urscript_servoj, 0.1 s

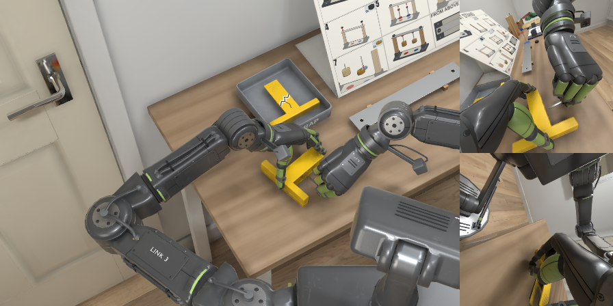R joints 92 25 -92 100 127 -54 -91, 385 70 823, 22 41 -88, -81 58 6, 2, tips 15 34 124, 16 57 126, 7 45 65, -10 42 58, -21 41 53. L joints 78 56 -73 113 95 -59 14, 435 118 831, -20 -23 -95, -70 71 -2, 96, tips 15 16 121, 22 -107 124, 4 -105 126, -12 -102 122, -28 -105 101. Torso joints 240. Base. Camera -382 176 2139, 55 6 -84, 2 -100 -6
servoj([1.5972, 0.4445, -1.6064, 1.7454, 2.2236, -0.9404, -1.5906]) # right
rq_move(250) # right
set_thumb([0.015, 0.034, 0.124]) # right
set_index([0.016, 0.057, 0.126]) # right
set_middle([0.007, 0.045, 0.065]) # right
set_ring([-0.010, 0.042, 0.058]) # right
set_little([-0.021, 0.041, 0.053]) # right
servoj([1.3675, 0.9854, -1.2704, 1.9775, 1.6605, -1.0219, 0.2502]) # left
rq_move(0) # left
set_thumb([0.015, 0.016, 0.121]) # left
set_index([0.022, -0.107, 0.124]) # left
set_middle([0.004, -0.105, 0.126]) # left
set_ring([-0.012, -0.102, 0.122]) # left
set_little([-0.028, -0.105, 0.101]) # left
set_torso([0.240])
set_base([0.000, 0.000, 0.0000])

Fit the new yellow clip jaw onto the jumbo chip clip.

servoj([1.6087, 0.4489, -1.6194, 1.7668, 2.1921, -0.8881, -1.5326]) # right
rq_move(254) # right
set_thumb([0.016, 0.041, 0.122]) # right
set_index([0.017, 0.049, 0.123]) # right
set_middle([0.007, 0.045, 0.064]) # right
set_ring([-0.010, 0.043, 0.057]) # right
set_little([-0.021, 0.041, 0.052]) # right
servoj([1.3679, 0.9833, -1.2721, 1.9756, 1.6599, -1.0250, 0.2513]) # left
rq_move(9) # left
set_thumb([0.016, -0.001, 0.126]) # left
set_index([0.020, -0.097, 0.127]) # left
set_middle([0.005, -0.099, 0.127]) # left
set_little([-0.028, -0.105, 0.102]) # left
set_base([0.000, 0.000, 0.0002])
